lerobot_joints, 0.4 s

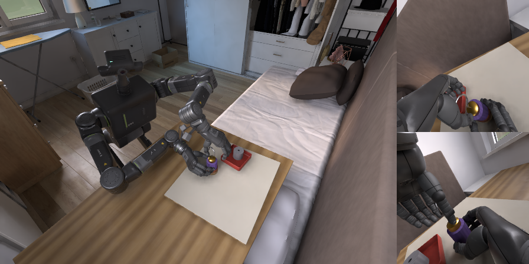R joints 87 14 -81 106 1 -89 153, 623 59 57, 69 60 -40, 68 -73 7, 40, tips 15 19 124, 21 75 125, 4 75 125, -12 74 122, -27 69 109. L joints 128 16 -98 79 74 -92 87, 637 73 121, 0 0 -100, -89 -45 0, 55, tips 14 -12 124, 21 -82 125, 4 -83 125, -12 -83 122, -28 -85 109. Torso joints 128. Base. Camera 995 -365 779, -53 51 -68, 72 70 -4
{"right_j1.pos": 86.8, "right_j2.pos": 14.5, "right_j3.pos": -81.2, "right_j4.pos": 106.2, "right_j5.pos": 0.8, "right_j6.pos": -89.4, "right_j7.pos": 153.2, "right_grip.pos": 42, "right_thumb_x.pos": 15.2, "right_thumb_y.pos": 19.3, "right_thumb_z.pos": 124.3, "right_index_x.pos": 21.4, "right_index_y.pos": 74.7, "right_index_z.pos": 125.5, "right_middle_x.pos": 4.0, "right_middle_y.pos": 74.7, "right_middle_z.pos": 125.1, "right_ring_x.pos": -12.4, "right_ring_y.pos": 73.6, "right_ring_z.pos": 121.7, "right_little_x.pos": -27.3, "right_little_y.pos": 69.3, "right_little_z.pos": 109.5, "left_j1.pos": 127.6, "left_j2.pos": 16.4, "left_j3.pos": -97.7, "left_j4.pos": 79.5, "left_j5.pos": 74.4, "left_j6.pos": -91.9, "left_j7.pos": 87.3, "left_grip.pos": 57, "left_thumb_x.pos": 14.4, "left_thumb_y.pos": -12.3, "left_thumb_z.pos": 124.4, "left_index_x.pos": 20.6, "left_index_y.pos": -81.9, "left_index_z.pos": 125.4, "left_middle_x.pos": 4.3, "left_middle_y.pos": -82.6, "left_middle_z.pos": 125.1, "left_ring_x.pos": -12.5, "left_ring_y.pos": -82.6, "left_ring_z.pos": 122.0, "left_little_x.pos": -27.6, "left_little_y.pos": -84.7, "left_little_z.pos": 109.4, "t1.pos": 128.2, "forward.pos": 0.0, "left.pos": 0.0, "turn_left.pos": 0.0}

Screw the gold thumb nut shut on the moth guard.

{"right_j1.pos": 84.9, "right_j2.pos": 14.3, "right_j3.pos": -79.6, "right_j4.pos": 106.1, "right_j5.pos": -0.2, "right_j6.pos": -89.4, "right_j7.pos": 151.4, "right_grip.pos": 27, "right_thumb_x.pos": 13.5, "right_thumb_y.pos": 53.3, "right_thumb_z.pos": 113.3, "right_index_x.pos": 20.1, "right_index_y.pos": 54.4, "right_index_z.pos": 120.5, "right_middle_x.pos": 4.0, "right_middle_y.pos": 62.8, "right_middle_z.pos": 122.0, "right_ring_x.pos": -12.4, "right_ring_y.pos": 70.1, "right_ring_z.pos": 120.7, "right_little_x.pos": -27.2, "right_little_y.pos": 69.7, "right_little_z.pos": 109.5, "left_j1.pos": 126.5, "left_j2.pos": 15.6, "left_j3.pos": -97.9, "left_j4.pos": 81.9, "left_j5.pos": 73.8, "left_j6.pos": -92.1, "left_j7.pos": 90.6, "left_grip.pos": 58, "left_thumb_x.pos": 14.1, "left_thumb_y.pos": -12.3, "left_thumb_z.pos": 124.3, "left_index_x.pos": 20.6, "left_index_y.pos": -81.9, "left_index_z.pos": 125.4, "left_middle_x.pos": 4.3, "left_middle_y.pos": -82.6, "left_middle_z.pos": 125.0, "left_ring_x.pos": -12.4, "left_ring_y.pos": -82.2, "left_ring_z.pos": 121.8, "left_little_x.pos": -27.5, "left_little_y.pos": -84.7, "left_little_z.pos": 109.4, "t1.pos": 128.3, "forward.pos": 0.0, "left.pos": 0.0, "turn_left.pos": 0.0}
